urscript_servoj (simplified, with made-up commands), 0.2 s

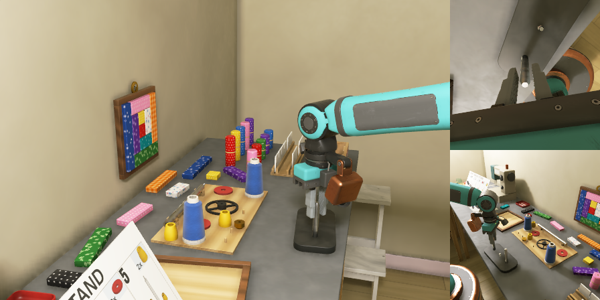R joints 15 -19 125 0 74 -166, 436 -98 87, 0 0 -100, -47 -88 0, 23. Base. Camera 30 867 572, 54 -78 -31, -82 -57 0
servoj([0.2546, -0.3360, 2.1815, -0.0039, 1.2957, -2.9021])
rq_move(202)
set_base([0.000, 0.000, 0.0000])

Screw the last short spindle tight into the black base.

servoj([0.2536, -0.3357, 2.1812, -0.0040, 1.2969, -2.8576])
rq_move(255)
set_base([0.000, 0.000, 0.0001])
